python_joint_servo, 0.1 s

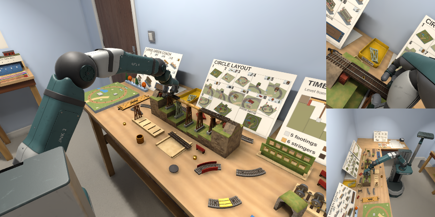R joints 67 33 78 30 20, 355 -617 133, 21 3 -98, 14 -99 0, 19, tips 17 23 107, 17 70 108, 7 44 74. Torso joints 537. Base. Camera -361 -154 562, 74 -43 -51, -53 -84 -7
arm.servo_j([1.162, 0.569, 1.370, 0.526, 0.341])
arm.gripper.move(0.019)
arm.move_thumb(0.017, 0.023, 0.107)
arm.move_index(0.017, 0.070, 0.108)
arm.move_middle(0.007, 0.044, 0.074)
torso.move(0.537)
base.move(0.000, 0.000, 0.000)

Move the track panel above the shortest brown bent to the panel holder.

arm.servo_j([1.160, 0.570, 1.375, 0.521, 0.342])
arm.gripper.move(0.014)
arm.move_thumb(0.017, 0.026, 0.107)
arm.move_index(0.017, 0.066, 0.108)
